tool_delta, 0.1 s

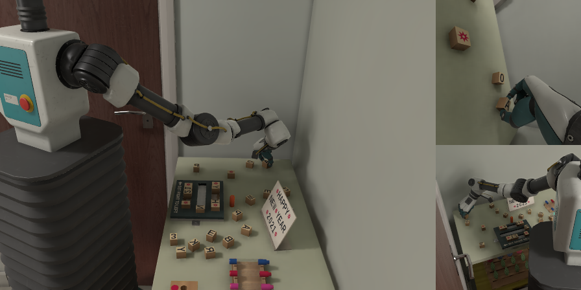R 211 737 1279, 34 91 25, -60 0 80, 11, tips 15 28 124, 15 65 125, 6 43 71, -10 40 63, -21 39 56. Base. Camera 1583, 1 46 89, 100 -2 0

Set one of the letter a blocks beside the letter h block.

R495499483501500502489t501514496i502486496m500500498r500500498l501500498 B500500500
